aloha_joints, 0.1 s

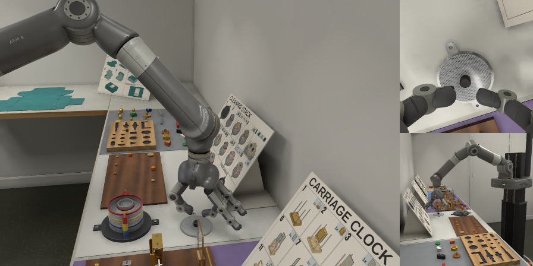R joints 1 62 -37 85 30 57 -21, 622 -264 45, 0 0 -100, 66 -75 0, 24, tips 0 -25 158, 30 125 157, 0 22 160, -30 119 162. Torso joints 875. Base. Camera 188 -901 613, 52 76 -38, 83 -56 2
[0.014, 1.084, -0.647, 1.487, 0.530, 0.992, -0.361, 0.16, 0.000, -0.025, 0.158, 0.030, 0.125, 0.157, 0.000, 0.022, 0.160, -0.030, 0.119, 0.162, 0.875, 0.000, 0.000, 0.000]

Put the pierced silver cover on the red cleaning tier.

[0.013, 1.081, -0.646, 1.493, 0.535, 0.984, -0.362, 0.16, 0.000, -0.024, 0.158, 0.030, 0.125, 0.157, 0.000, 0.023, 0.160, -0.030, 0.123, 0.158, 0.875, 0.000, 0.000, 0.000]
